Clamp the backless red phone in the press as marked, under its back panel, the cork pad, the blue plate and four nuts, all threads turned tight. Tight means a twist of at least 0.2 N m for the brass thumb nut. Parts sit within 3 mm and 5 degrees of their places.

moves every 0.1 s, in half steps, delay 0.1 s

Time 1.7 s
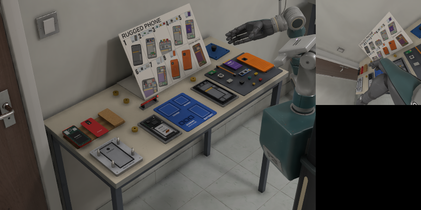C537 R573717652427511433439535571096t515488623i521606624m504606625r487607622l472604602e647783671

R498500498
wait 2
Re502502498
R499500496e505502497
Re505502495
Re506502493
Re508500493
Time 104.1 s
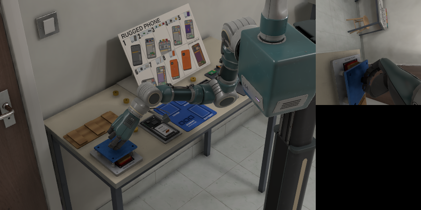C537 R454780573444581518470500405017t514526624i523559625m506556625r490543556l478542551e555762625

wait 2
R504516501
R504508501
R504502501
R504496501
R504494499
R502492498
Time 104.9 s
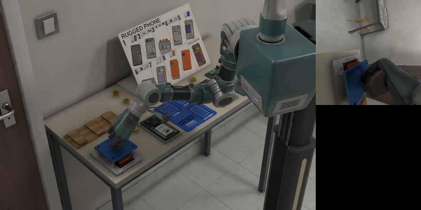C537 R455779574446582519470502405016t515526624i523560626m506556625r490543556l478542551e555762625

R500492498502502500500
hold
R501496496500502500500
hold
hold
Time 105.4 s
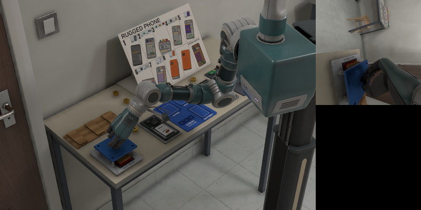C537 R454779573446582520468502405016t515527624i524560626m506556625r490543556l478542551e554762624

hold
R502498498500498502500
hold
R500500498500498500500
R500502498
R502504498
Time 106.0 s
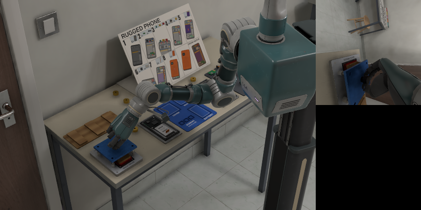C537 R454779573446582519469502405016t515527624i524560626m506556625r490543556l478542551e554762625

R504504499
R504504499t501525492i498485495
R502502498
R502502498
hold
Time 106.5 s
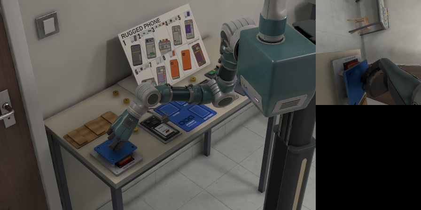C537 R454781573445582519469502405016t515526624i525560626m506556625r490543556l478542551e554762625

hold
hold
R502502498e503502495
R502506498e503504495
R502506498
R502504498
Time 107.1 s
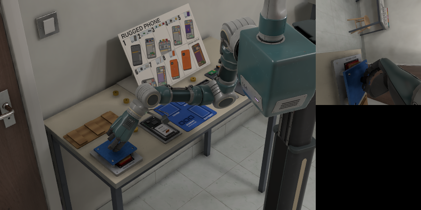C537 R454782573446582519469502405016t515527624i525560626m506556625r490543556l478542551e555763624

R504502499
R504502499
Rt500525492i496485494
hold
hold
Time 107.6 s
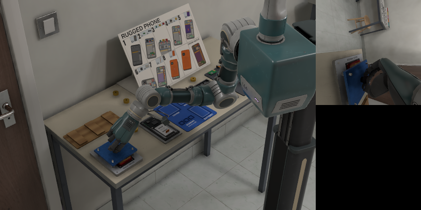C537 R454783573445582519469502405016t515526624i524560626m506556625r490543556l478542551e556763624

R502498500502500500500
R502500498t501519495i498488496m500492497
Rt500507499i499496499m500497499
R502498498t500499500i500501500m500501500
Ri500502500m500502500
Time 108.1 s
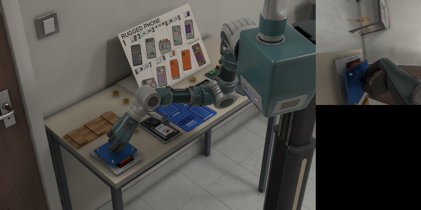C537 R454783573445582520469502405018t515525625i524560626m506556625r490543556l478542551e556763624

Rt500499500i500502500m500502500
R502498498t500498500i500502500m500502500
Rt500495500i500506500m500507500r500499501l500499501
Rt500493499i500510499m500513500r500499502
Rt500496500m500512500r500498506l500499504
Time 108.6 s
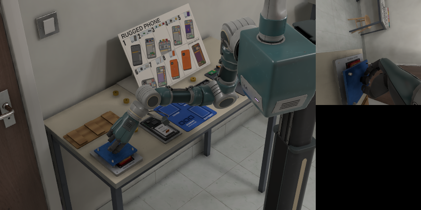C537 R454783573445581520469502405027t515521624i524566626m506562625r490543556l478542551e555763624

Rt501500500i500505499r500499504l501497505
Rt500503500i500501500r500497504l501498506
Rt500503500r500499505
Rl500501503
R502498498l500500502
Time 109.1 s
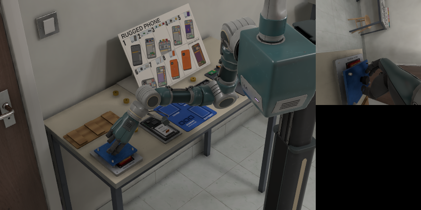C537 R454783573445582520469502405036t515521624i524572625m506572625r490540564l478539558e555763624

R502496498
R502490498r500500501
R502482500
R502464500
R505448507498500498500
